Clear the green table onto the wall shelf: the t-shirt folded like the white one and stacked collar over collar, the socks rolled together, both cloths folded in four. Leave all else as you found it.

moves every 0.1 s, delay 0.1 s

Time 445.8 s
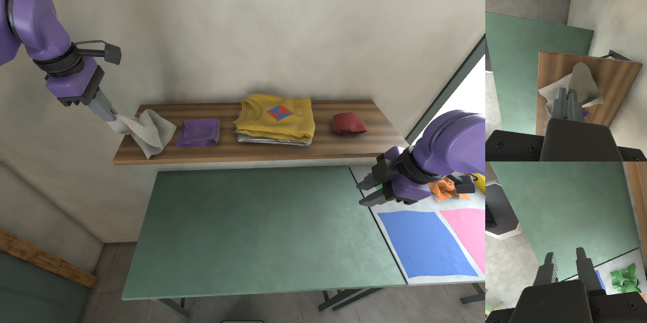C548 R572605316482596520514483598030e636570244 L425574348506598520497480598002e384541263 E500548

L504489472500500499500
L506490469
L508491468500500498500
L510492467
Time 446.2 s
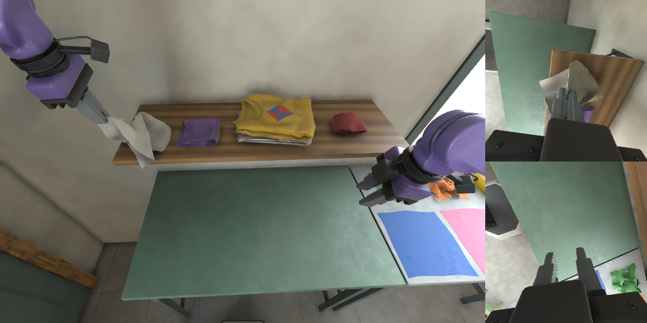C548 R572605316482596520514483598030e636570244 L426571340507597521497479598002e381542258 E500548

L511494467
L512495467499501499500
L513496469499501498500
L513498471
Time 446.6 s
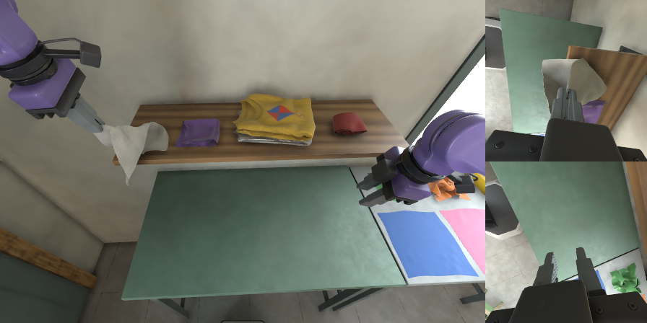C548 R572605316482596520514483598030e636570244 L429569330508597522497479598002e378544253 E500548

L514500473498500498500
L515503474e495508496
L517506475497500499500e495510500
L519509476497500499500
